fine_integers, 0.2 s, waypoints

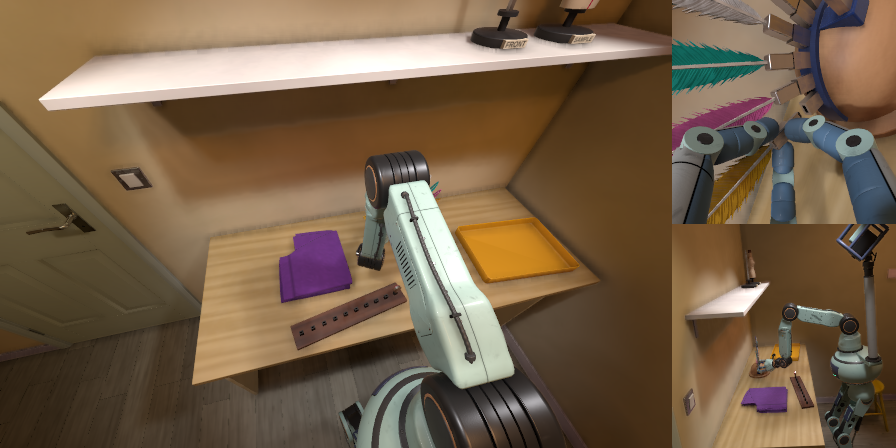R 569 -241 100, 72 -60 -35, -30 18 -94, 8, tips 0 -13 145, 9 4 146, -12 6 145. Base. Camera 42 179 834, 60 -26 -76, -40 -92 0
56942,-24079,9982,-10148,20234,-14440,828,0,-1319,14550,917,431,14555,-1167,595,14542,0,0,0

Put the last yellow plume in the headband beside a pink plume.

56830,-24456,9778,-9965,20170,-14588,0,-100,-288,13951,683,209,14399,-168,-565,13768,-2,-2,0
